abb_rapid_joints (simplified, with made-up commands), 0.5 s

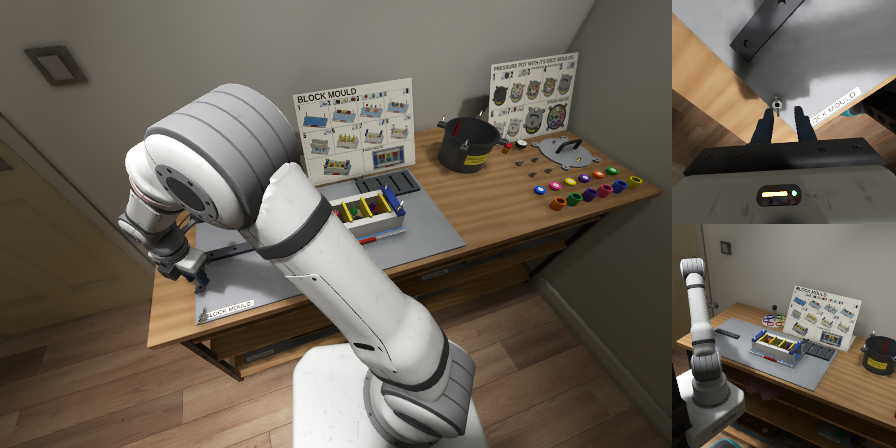R joints -57 34 102 0 45 81, 352 453 70, 0 -1 -100, -40 -91 1, 29. Torso joints 452. Base. Camera -1 143 678, 63 -6 -77, -10 -99 0
MoveAbsJ [-57.2,34.0,101.7,-0.2,44.8,81.3], v10, fine, tool0;
g_MoveTo 29.5;
Set_torso [451.9];
Set_base [0.0,0.0,0.0];

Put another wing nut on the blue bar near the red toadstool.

MoveAbsJ [-57.9,36.1,100.9,-0.1,43.2,81.7], v40, fine, tool0;
Set_base [0.1,0.0,0.0];
